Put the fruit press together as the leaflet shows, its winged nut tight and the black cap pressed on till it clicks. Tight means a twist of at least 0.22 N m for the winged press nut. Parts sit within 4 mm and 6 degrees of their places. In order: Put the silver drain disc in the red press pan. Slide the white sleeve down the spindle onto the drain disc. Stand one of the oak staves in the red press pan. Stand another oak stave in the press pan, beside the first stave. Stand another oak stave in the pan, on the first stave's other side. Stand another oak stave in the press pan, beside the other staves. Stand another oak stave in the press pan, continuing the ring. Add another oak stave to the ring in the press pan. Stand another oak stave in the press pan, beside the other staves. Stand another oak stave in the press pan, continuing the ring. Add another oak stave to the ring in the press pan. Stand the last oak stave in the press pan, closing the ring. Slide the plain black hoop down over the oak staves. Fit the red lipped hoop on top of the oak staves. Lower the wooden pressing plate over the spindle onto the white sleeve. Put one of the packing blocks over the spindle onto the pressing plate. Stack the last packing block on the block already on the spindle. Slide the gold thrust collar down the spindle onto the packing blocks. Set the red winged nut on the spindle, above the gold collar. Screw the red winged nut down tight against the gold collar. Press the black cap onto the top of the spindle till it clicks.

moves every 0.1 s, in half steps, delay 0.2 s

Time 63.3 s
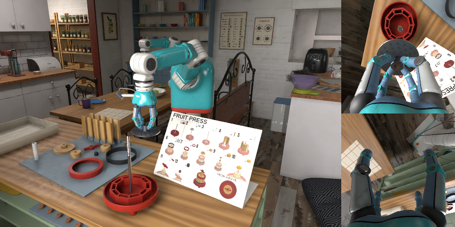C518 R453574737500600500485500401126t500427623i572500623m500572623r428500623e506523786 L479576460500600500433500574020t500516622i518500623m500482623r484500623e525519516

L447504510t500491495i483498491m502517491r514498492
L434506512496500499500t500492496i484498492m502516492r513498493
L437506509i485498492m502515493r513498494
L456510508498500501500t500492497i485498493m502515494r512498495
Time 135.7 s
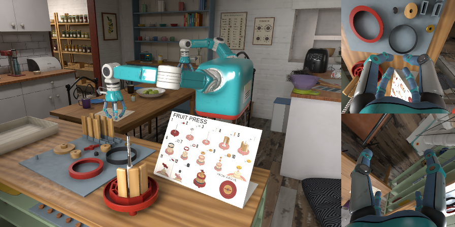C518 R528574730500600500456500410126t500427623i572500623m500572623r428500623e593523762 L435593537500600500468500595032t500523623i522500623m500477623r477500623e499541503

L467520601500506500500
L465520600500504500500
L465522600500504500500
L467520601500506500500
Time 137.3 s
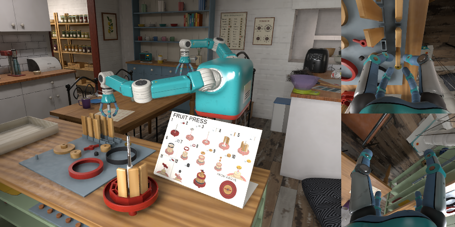C518 R527574730500600500456500410126t500427623i572500623m500572623r428500623e593523762 L413611597500600500478500598032t500523623i522500623m500477623r477500623e467566548

hold
L505514497500502500500
L505530497
L503534497500502500500
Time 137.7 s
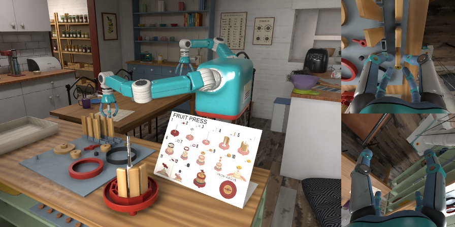C518 R527574730500600500456500410126t500427623i572500623m500572623r428500623e593523762 L414612597500600500478500598032t500523623i522500623m500477623r477500623e467566548

L502524499
L502512499
hold
hold
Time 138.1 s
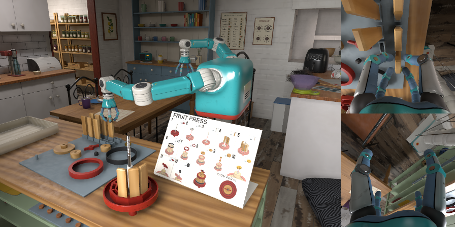C518 R527574730500600500456500410126t500427623i572500623m500572623r428500623e593523762 L414618597500600500479500598032t500523623i522500623m500477623r477500623e468569548

Lt500497500i496500500m500505500r504500500
Lt500496500i495500500m500506500r505500500
Lr505500500
Lt500496501i495500500m500506500r505500500
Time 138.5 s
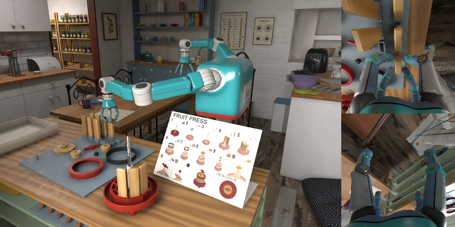C518 R527574730500600500456500410126t500427623i572500623m500572623r428500623e593523762 L414619596500600500479500598029t500521623i521500623m500479624r479500623e468569548

Lt500496501i495500500m500506500r505500500
Lt500495500i495500500m500506500r505500500
Lt500498499i498500499m500503499r502500499
Lt500493496i490500495m500511494r511500495
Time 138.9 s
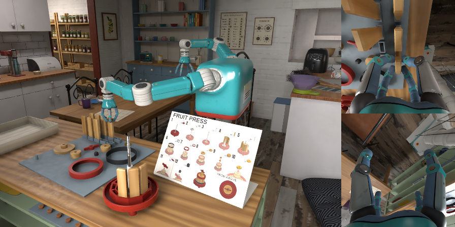C518 R527574730500600500456500410126t500427623i572500623m500572623r428500623e593523762 L414618596500600500479500598019t500517624i516500624m500484624r483500624e468569548

Lt500488493i482500489m500519488r519500489
L502498501t500484491i478500486m500524485r523500485
Li479500487m500522486r522500486
Lt500486492i480500488
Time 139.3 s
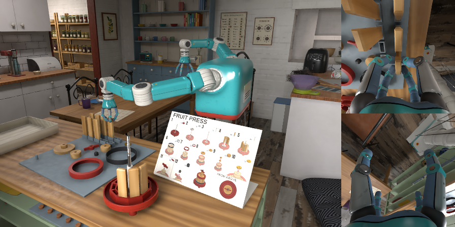C518 R527574730500600500456500410126t500427623i572500623m500572623r428500623e593523762 L414619596500600500479500598015t500515622i514500622m500486623r485500623e468569548

hold
hold
hold
hold
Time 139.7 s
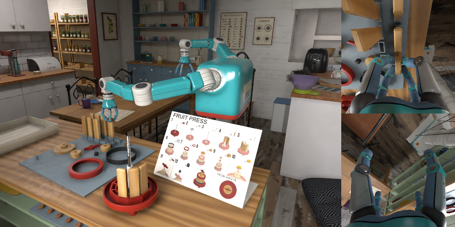C518 R527574730500600500456500410126t500427623i572500623m500572623r428500623e593523762 L414619597500600500479500598014t500514622i514500622m500487623r486500622e468569548

L502492499
L502470499
L502444499
L509434490500494500500
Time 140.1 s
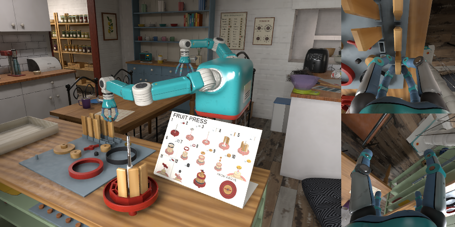C518 R527574730500600500456500410126t500427623i572500623m500572623r428500623e593523762 L414618597500600500479500598014t500514622i514500622m500487623r486500622e468569548

L521436479500488500500
L539458457500478500500
L554480441501468498500
L562490435501462498500
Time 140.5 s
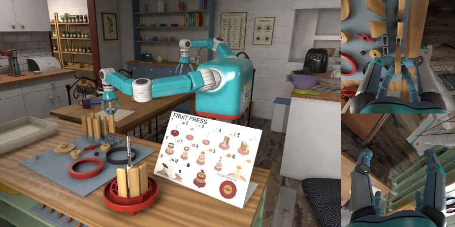C518 R527574730500600500456500410126t500427623i572500623m500572623r428500623e593523762 L417605594499600500473500596014t500514622i514500622m500487623r486500622e468563544

L563492433500462500500
L561492432500462500500
L557492431501462498500
L551492429501462498500
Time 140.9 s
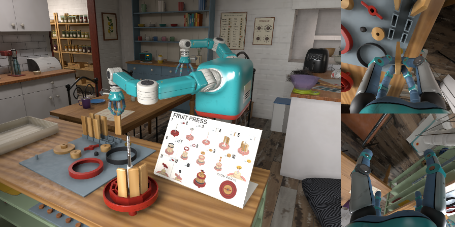C518 R527574730500600500456500410126t500427623i572500623m500572623r428500623e593523762 L428604581500600500451500587014t500514622i514500622m500487623r486500622e476561527

L548492426498462499500
L547490424498462499500
L543490421500464500500
L538492419500464500500
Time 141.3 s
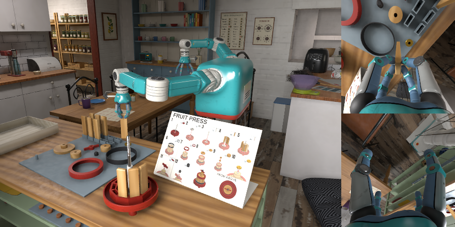C518 R527574730500600500456500410126t500427623i572500623m500572623r428500623e593523762 L440603566500600500428500570014t500514622i514500622m500487623r486500622e487554511

L532492416500462500500
L530492415501462498500
L532492416501464498500
L532492416500464500500
